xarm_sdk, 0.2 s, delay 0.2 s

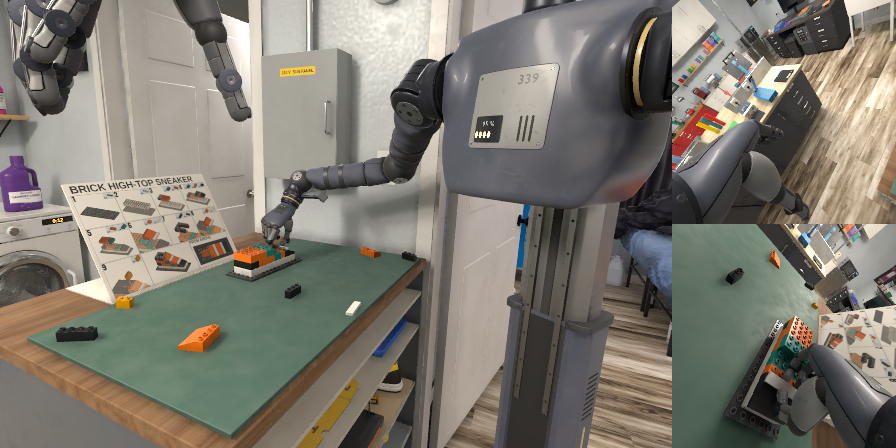R 187 -675 54, 3 -13 -99, 92 39 -2, 4, tips 18 33 106, 19 60 107, 6 44 66, -10 42 59, -22 41 54. L 606 54 398, 0 0 -100, -100 0 0, 96, tips 15 12 123, 21 -106 124, 4 -106 125, -13 -107 122, -28 -104 102. Base. Camera 651 353 371, -54 -82 -21, -84 54 2
right.set_servo_cartesian([186.6, -675.5, 54.3, -179.0, 7.4, 113.2])
right.set_gripper_position(38)
right.move_thumb(17.8, 32.7, 106.4)
right.move_index(18.7, 59.5, 106.7)
right.move_middle(6.3, 44.3, 66.3)
right.move_ring(-10.2, 42.1, 59.3)
right.move_little(-21.6, 40.7, 53.5)
left.set_servo_cartesian([606.0, 54.0, 398.1, -180.0, 0.0, -90.0])
left.set_gripper_position(850)
left.move_thumb(15.1, 12.0, 123.1)
left.move_index(21.1, -105.7, 124.2)
left.move_middle(4.0, -106.2, 125.3)
left.move_ring(-12.5, -106.9, 121.5)
left.move_little(-28.1, -104.4, 102.2)
base.move(0.0, 0.0, 0.0)

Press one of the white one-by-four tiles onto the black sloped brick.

right.set_servo_cartesian([185.5, -675.4, 55.2, -178.3, 7.1, 113.3])
right.set_gripper_position(85)
right.move_thumb(17.6, 29.5, 107.1)
right.move_index(18.6, 62.9, 107.6)
right.move_middle(6.3, 43.3, 67.3)
right.move_ring(-10.2, 41.1, 60.2)
right.move_little(-21.6, 39.7, 54.5)
left.set_servo_cartesian([606.5, 53.1, 397.8, -180.0, 0.0, -90.0])
base.move(-0.2, 0.0, 0.0)
